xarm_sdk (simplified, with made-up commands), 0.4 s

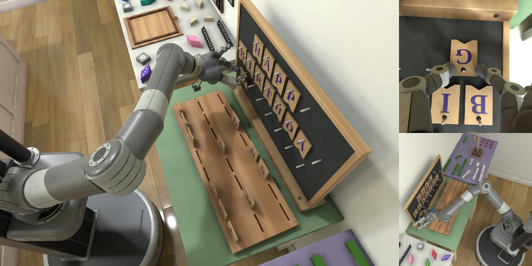R 712 438 150, 79 27 -54, -32 95 0, 33, tips 0 -29 176, 30 121 160, 0 27 178, -30 121 160. Base. Camera 630 -249 851, -7 53 -85, 100 0 -8
arm.set_servo_cartesian([712.1, 437.8, 149.7, 179.8, 57.0, -161.4])
arm.set_gripper_position(182)
arm.move_thumb(0.0, -29.2, 175.5)
arm.move_index(30.3, 121.1, 160.0)
arm.move_middle(0.0, 26.7, 177.9)
arm.move_ring(-30.3, 121.1, 159.8)
base.move(0.0, 0.0, 0.0)

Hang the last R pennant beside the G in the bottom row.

arm.set_servo_cartesian([715.3, 439.4, 149.4, 179.8, 57.0, -161.5])
arm.set_gripper_position(211)
arm.move_thumb(0.0, -31.4, 176.1)
arm.move_index(30.3, 124.6, 156.7)
arm.move_middle(0.0, 29.5, 177.8)
arm.move_ring(-30.3, 125.9, 155.6)
base.move(-0.1, 0.0, 0.0)
